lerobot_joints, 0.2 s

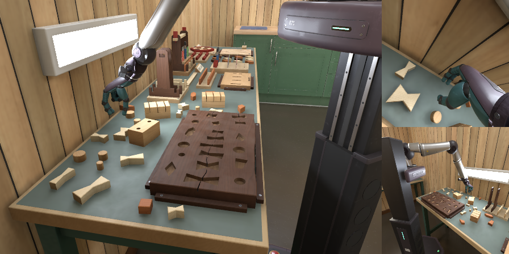R joints 65 85 17 64 -14 -2 -16, 467 -497 60, 0 0 -100, 79 -62 0, 36, tips 15 21 124, 24 73 125, 6 72 125, -10 41 66, -22 39 60. Torso joints 958. Base. Camera 583 432 429, -36 -83 -43, -92 40 -1
{"j1.pos": 65.1, "j2.pos": 84.9, "j3.pos": 17.4, "j4.pos": 64.4, "j5.pos": -14.5, "j6.pos": -2.3, "j7.pos": -15.8, "grip.pos": 37, "thumb_x.pos": 15.0, "thumb_y.pos": 21.5, "thumb_z.pos": 124.4, "index_x.pos": 23.7, "index_y.pos": 72.5, "index_z.pos": 125.2, "middle_x.pos": 6.2, "middle_y.pos": 72.4, "middle_z.pos": 125.1, "ring_x.pos": -9.7, "ring_y.pos": 40.5, "ring_z.pos": 66.2, "little_x.pos": -21.7, "little_y.pos": 39.0, "little_z.pos": 59.6, "t1.pos": 958.1, "forward.pos": 0.0, "left.pos": 0.0, "turn_left.pos": 0.0}

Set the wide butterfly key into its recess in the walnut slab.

{"j1.pos": 63.2, "j2.pos": 83.0, "j3.pos": 15.5, "j4.pos": 68.9, "j5.pos": -13.0, "j6.pos": -5.4, "j7.pos": -14.9, "grip.pos": 37, "thumb_x.pos": 15.1, "thumb_y.pos": 21.2, "thumb_z.pos": 124.4, "index_x.pos": 23.6, "index_y.pos": 72.6, "index_z.pos": 125.1, "middle_x.pos": 6.0, "middle_y.pos": 72.4, "middle_z.pos": 124.9, "ring_x.pos": -9.7, "ring_y.pos": 40.8, "ring_z.pos": 66.3, "little_x.pos": -21.5, "little_y.pos": 39.0, "little_z.pos": 58.9, "t1.pos": 958.1, "forward.pos": 0.0, "left.pos": 0.0, "turn_left.pos": 0.0}
